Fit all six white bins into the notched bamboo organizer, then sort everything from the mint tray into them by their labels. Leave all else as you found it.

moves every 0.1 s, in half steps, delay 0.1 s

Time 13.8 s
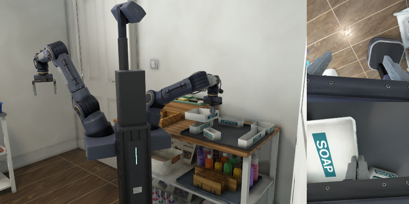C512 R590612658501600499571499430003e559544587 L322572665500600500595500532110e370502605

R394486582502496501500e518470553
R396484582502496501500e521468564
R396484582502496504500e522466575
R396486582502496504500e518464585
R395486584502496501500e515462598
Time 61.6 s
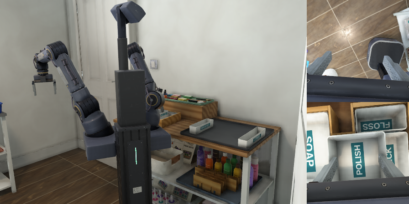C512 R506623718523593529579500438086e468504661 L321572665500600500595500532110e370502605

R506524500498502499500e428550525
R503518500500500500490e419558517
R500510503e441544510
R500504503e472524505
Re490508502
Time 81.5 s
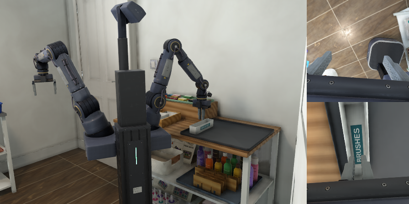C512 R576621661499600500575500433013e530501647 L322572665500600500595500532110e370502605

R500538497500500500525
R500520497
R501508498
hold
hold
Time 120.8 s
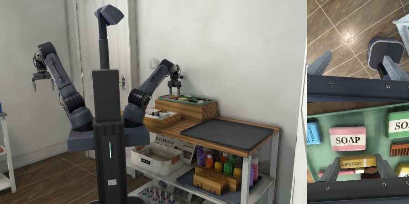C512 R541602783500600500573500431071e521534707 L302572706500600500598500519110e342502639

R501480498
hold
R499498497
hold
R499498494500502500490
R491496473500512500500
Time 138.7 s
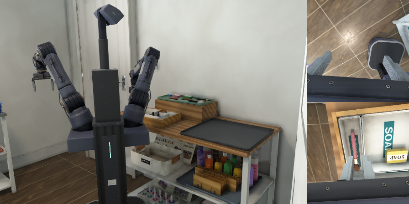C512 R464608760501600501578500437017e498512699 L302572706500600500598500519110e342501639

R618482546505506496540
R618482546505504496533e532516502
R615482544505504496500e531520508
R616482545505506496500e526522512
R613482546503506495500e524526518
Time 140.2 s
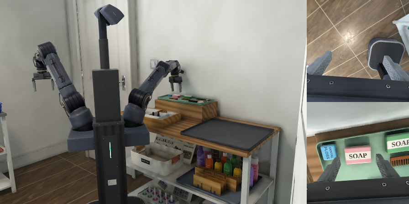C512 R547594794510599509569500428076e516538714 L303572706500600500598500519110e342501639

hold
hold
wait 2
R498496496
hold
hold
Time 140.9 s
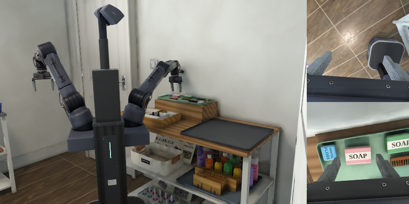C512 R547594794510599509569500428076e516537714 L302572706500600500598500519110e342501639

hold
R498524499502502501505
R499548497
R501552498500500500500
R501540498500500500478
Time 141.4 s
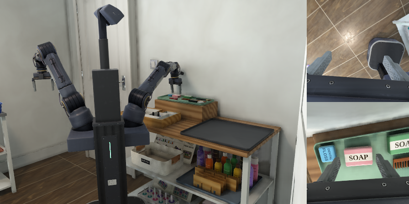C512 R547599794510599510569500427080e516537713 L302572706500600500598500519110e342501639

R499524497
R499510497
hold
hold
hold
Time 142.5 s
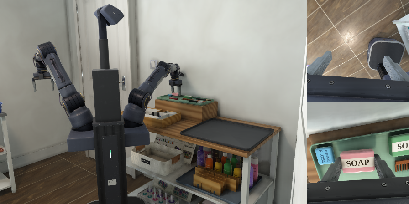C512 R547600794510599510569500428065e517538714 L302572706500600500598500519110e342501639

hold
hold
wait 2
R480496482501498498500
R458492465501496498500
R434486444500494500500e496428440
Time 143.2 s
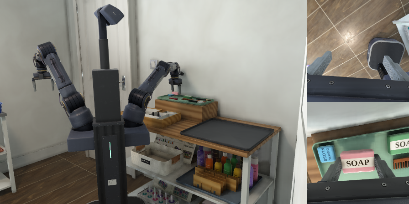C512 R546598793510599510569500428065e516535712 L303572706500600500598500519110e342501639

R417490429499494502500
R405496419500494500500
R402504416500492500500
R402514419499492502500
R402524419499492502500
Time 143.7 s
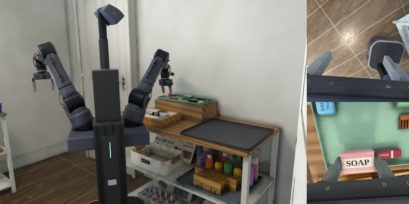C512 R523597775511599511573500432065e512515694 L302572706500600500598500519110e342501639

R403536417499492502500
R412548423499492502500
R428570438
R448592456499496502500
R470604473e503528550
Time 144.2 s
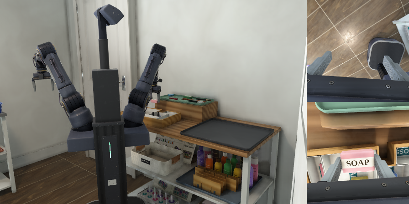C512 R499609755509599512578500437065e507507685 L302572706500600500598500519110e342501639

R490596489e506536557
R499574497
R501548498500500500511
R501522498
hold
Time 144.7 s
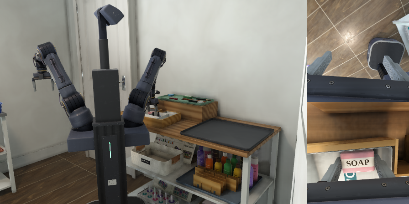C512 R495632752509599511578500438065e508515697 L302572706500600500598500519110e342501639

R498500499
hold
R501500498
hold
R501498498
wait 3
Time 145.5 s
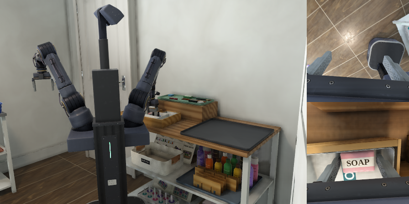C512 R495633752509599511578500438076e507515698 L302572706500600500598500519110e342501639

hold
hold
R503500499
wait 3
R499476497
R499448497
R504414498
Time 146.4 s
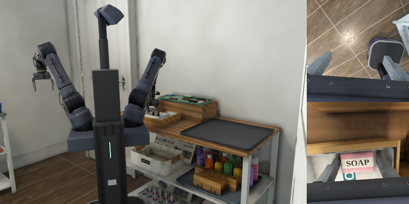C512 R496632752509599511578500438076e508514697 L302572706500600500598500519110e342502639

R512394496500498500476
R534396489499492502500
R563408481497484501500
R591438474496476502500
R609466469495470504500
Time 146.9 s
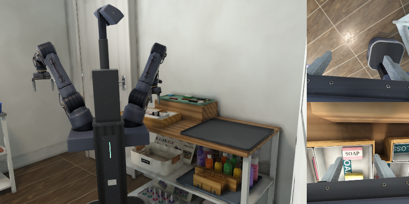C512 R503607750508599511582500443058e508505679 L302572706500600500598500519110e342502639

R616484466494466501500
R617488467494466501500
R618488465494468501500
R618488465494468501500
R618488465496468499500
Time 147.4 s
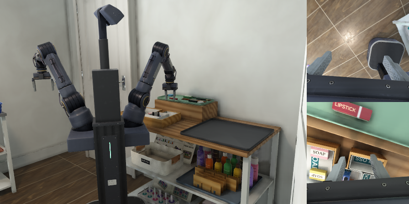C512 R533601741502600508595500469052e511505671 L302572706500600500598500519110e342502639

R620488466496468499500
R621488465496468499500e539526509
R618490465496468499500
R616490466496468499500
R609488469494470498500
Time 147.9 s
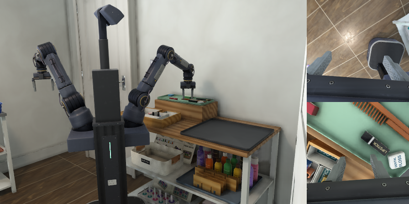C512 R566598732500600504600500499052e520510673 L302572706500600500598500519110e342502639

R587490473497476498500
R559494479498484499500
R529496488498492499500
hold
R500498500
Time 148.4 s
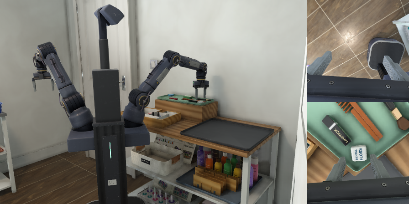C512 R586596726499600500598501518052e529518676 L303572706500600500598500519110e342502639

hold
R499502497
R501518498
R501536498
R501542498
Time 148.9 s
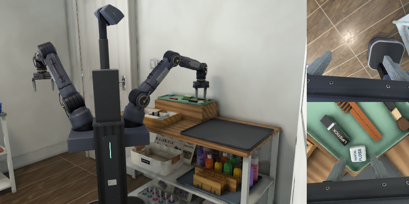C512 R586598726500600500598500518052e529519677 L302572706500600500598500519110e342502639

R501536498500500500477
R498520499
R497508498
hold
hold
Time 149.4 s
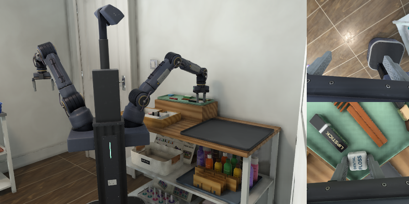C512 R586606726500600500598500518038e531521678 L303572706500600500598500519110e342502639

hold
R499496497
R499486497
R501472498
R501466498
R499466497
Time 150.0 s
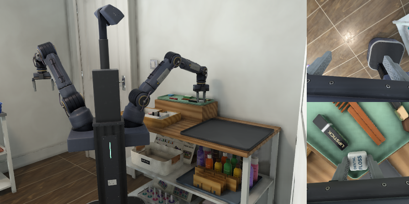C512 R587602726500600500598500518037e531520677 L303572706500600500598500519110e342502639

R498478496
hold
hold
R474492500500510500490
R442488500500522500500
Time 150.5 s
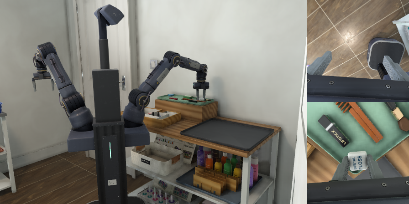C512 R586599726500600500599500517037e530519677 L303572706500600500598500519110e342502639

R405488500501536498500
R380496498500548500500
R371516499500552500500
R373536500499552502500
R375546501501554503500
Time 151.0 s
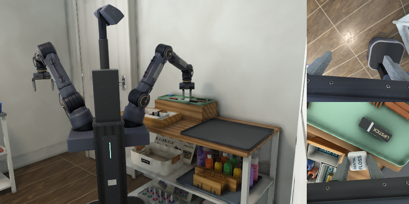C512 R557600727501600500597499478037e516507671 L302572706500600500598500519110e342502639

R376548500502554501500
R387562500500548500500
R406578501500540500500
R445596500501524503500e525524543
R481600497e535536552
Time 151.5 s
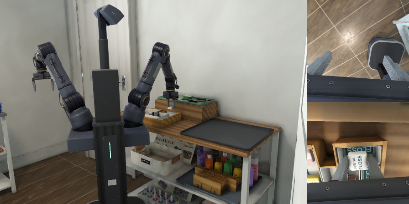C512 R528618728501600500580499440037e512505672 L302572706500600500598500519110e342502639

R499578497e531532544
R501550498501500498510
R501522498501500498506
R501508498
hold
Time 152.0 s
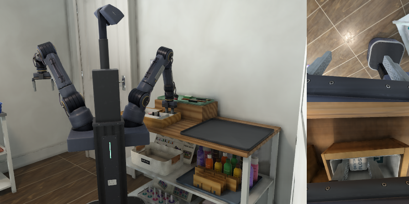C512 R528633728500600500579500438037e518512682 L302572706500600500598500519110e342501639

hold
hold
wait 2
R498478499
R499452497
R501420498
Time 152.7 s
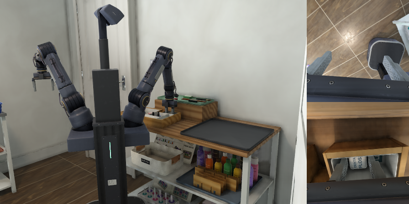C512 R528630728500600500579500438043e518511681 L303572706500600500598500519110e342501639

R506398499
R519386503
R536394507499502502540
R564412516499504502540
R589434520500506500540
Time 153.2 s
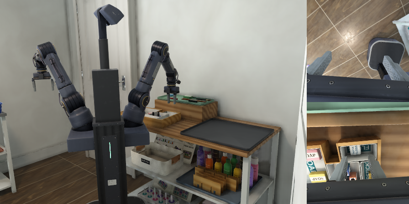C512 R533603729500600500578500438043e510503668 L302572706500600500598500519110e342501639

R606460524500508500540
R615480525500510500540
R615492525500508500526
R611496525498506499500
R588498519501506498500
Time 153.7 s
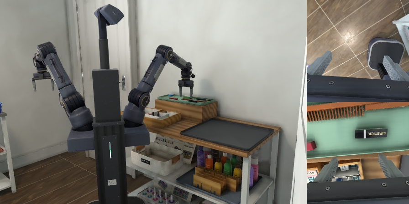C512 R563595736500600500574500432086e517509676 L302572706500600500598500519110e342501639

R557498511501504498500e530532520
R529496503
R509498501
hold
hold
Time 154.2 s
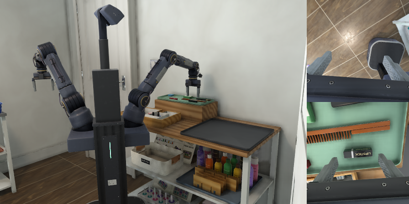C512 R573595739500600500572500431086e524516681 L303572706500600500598500519110e342502639

hold
hold
R501522498
R502544497500502500500
R502548497
R501536498500500500477
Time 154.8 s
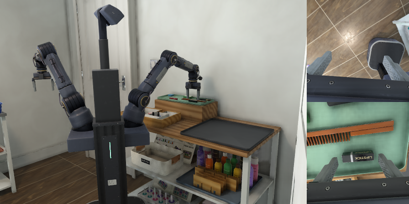C512 R574601739500600500571500430086e525517682 L303572706500600500598500519110e342502639

R499522497
R499508497
hold
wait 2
R499498497
R499486497
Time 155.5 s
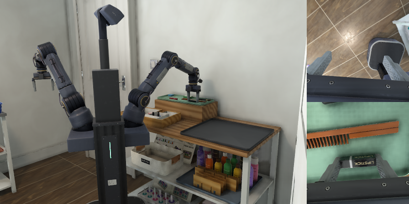C512 R574606739500600500572500430071e526519683 L303572706500600500598500519110e342502639

R499472497
R498464499
R498468499
R499480497
hold
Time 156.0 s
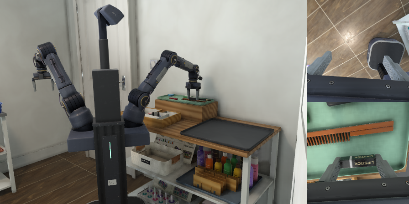C512 R574600739500600500572500430071e525517682 L302572706500600500598500519110e342502639

hold
hold
R479498484500514500500
R455498466500530500500
R425500446501552498500
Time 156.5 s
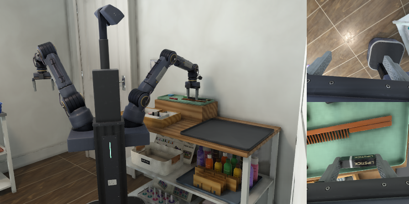C512 R571599737500600500567500425071e524516681 L303572706500600500598500519110e342502639

R405504430500568500500
R397512423502572501500
R397520423500570500500
R396524422499568502500
R396526422499568502500
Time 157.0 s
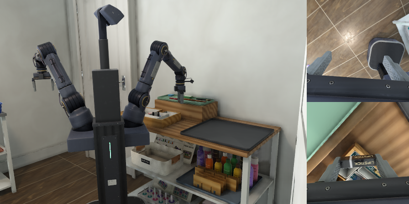C512 R545602719501600500511500401071e509502665 L302572706500600500598500519110e342502639

R395526419499574502500
R396526422501576503500
R406534429502572501500
R421544441499562502500
R449562462499538502500
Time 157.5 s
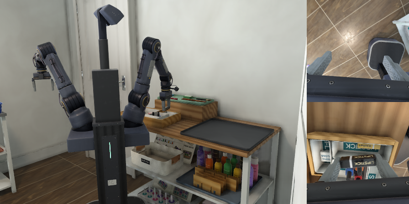C512 R518611699501600500447501415071e497497648 L302572706500600500598500519110e342502639

R479574484
R489572498
R491560503
R493548503
R497538501500500500510
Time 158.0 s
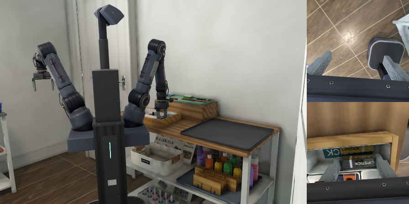C512 R512629696500600500438500421071e505500660 L302572706500600500598500519110e342502639

R500522500500500500508
R501508498
hold
hold
hold
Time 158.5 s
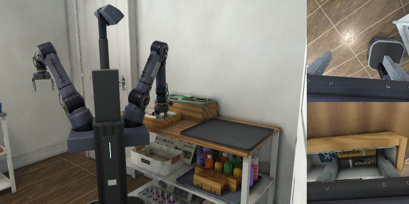C512 R512633696500600500438500421079e509503666 L302572706500600500598500519110e342502639

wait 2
R500472500
R502442501
R503408502
R504382508500498500507
R511384531500486500500e450486431
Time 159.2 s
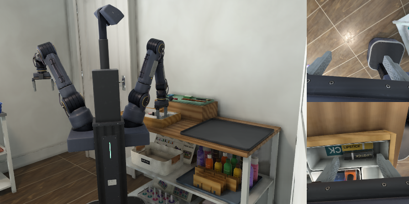C512 R512622697500600500438500421079e501498654 L302572706500600500598500519110e342502639

R523398560500468500500
R534428590499442502500
R542456611499422502500
R547480622500416500500
R548490627500416500500
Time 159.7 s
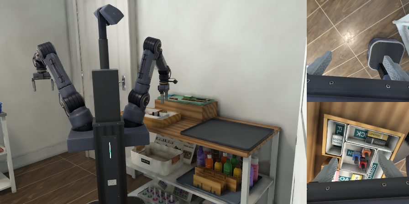C512 R519598715500600500474500404086e500498652 L302572706500600500598500519110e342501639

R548494624500420500500
R548492627501420498500
R548492624503420499500
R546494619503422499500e545562592
R537496596501438498500
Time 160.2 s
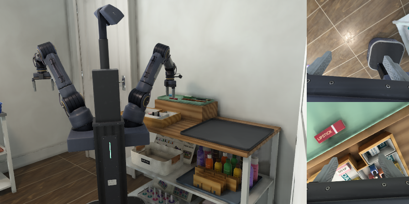C512 R532596749500600500548500412086e514508679 L302572706500600500598500519110e342501639

R529496569501456498500
R512496532501478498500
hold
hold
R501498498
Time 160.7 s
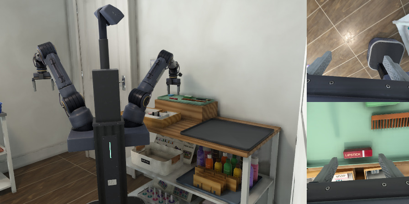C512 R538595765500600500575500434086e519518691 L302572706500600500598500519110e342501639

hold
R501504498
R499522497
R501542498
R501544498
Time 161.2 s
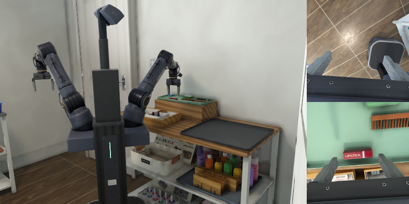C512 R538597765500600500575500434086e519518692 L302572706500600500598500519110e342501639

R499538497500500500477
R499522497
R501508498
hold
hold
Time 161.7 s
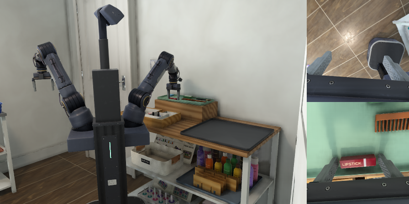C512 R538606765500600500575500434078e520520693 L302572706500600500598500519110e342501639

R499498497
R499496497
R499484497
R499472497
R498466499
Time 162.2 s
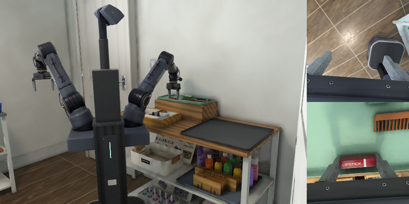C512 R538604765500600500575500434071e520520693 L302572706500600500598500519110e342502639

R498468499
R500480500
hold
R499498497
hold
R499498494502502501500
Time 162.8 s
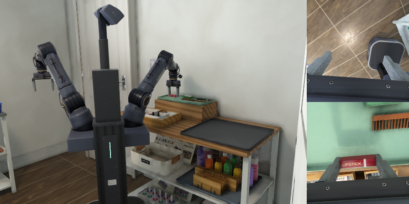C512 R538599765500600500575500434071e519519692 L302572706500600500598500519110e342502639

R494498477502514501500
R487498453500528500500
R478500424500550500500
R470506399500568500500
R466512387500574500500
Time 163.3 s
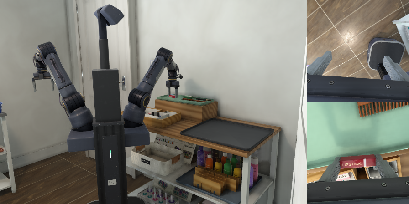C512 R535599756500600500559500419071e517512684 L303572706500600500598500519110e342501639

R465518382499574502500
R465524382499574502500
R467526383499572502500
R466526384499572502500
R466526387500576500500
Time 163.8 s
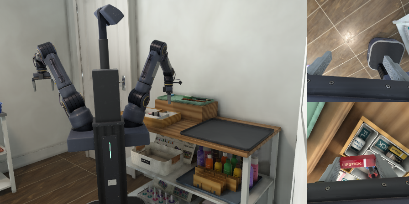C512 R526605725500600501493501400071e506501663 L302572706500600500598500519110e342502639

R469536394498574499500
R474550404497566501500
R483570441499540502500
R494586472
R499570494
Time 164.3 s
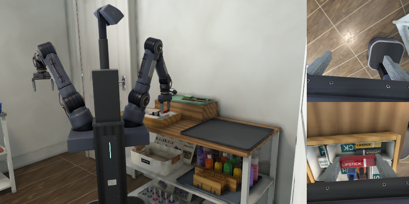C512 R518617700500600500438500421071e501498654 L302572706500600500598500519110e342502639

R501542498500500500510
R499520497501500498508
hold
R500500500
hold
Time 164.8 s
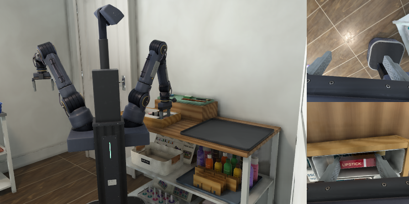C512 R518629699500600500438500422071e507501663 L302572706500600500598500519110e342502639

hold
hold
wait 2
R499474497
R503446499500498500500
R508416513500494500500
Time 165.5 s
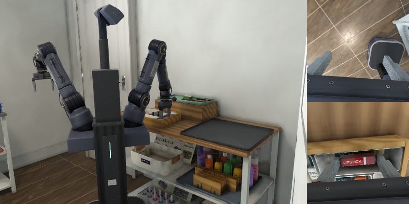C512 R518625699501600500438500422079e506500661 L302572706500600500598500519110e342502639

R521398530500484500500
R541410561498464499500
R557438588498446496500
R566460603496438495500
R570470608497438493500
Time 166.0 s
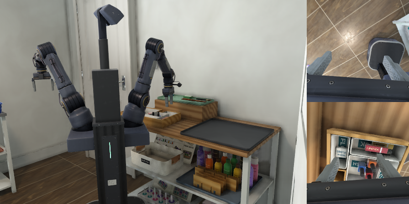C512 R528604715503600499465500406079e502498655 L302572706500600500598500519110e342502639

R570480608499442494500e546530576
R570484608502442494500e549538575
R571490607502442494500
R572490609502440494500
R572488609503438495500
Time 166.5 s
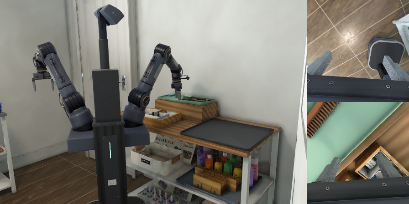C512 R547599744508600501521499402079e514507675 L302572706500600500598500519110e342502639

R568486607504440493500
R566484603504446493500
R563482601503450495500
R550484581505460496500
R537488560505468496500
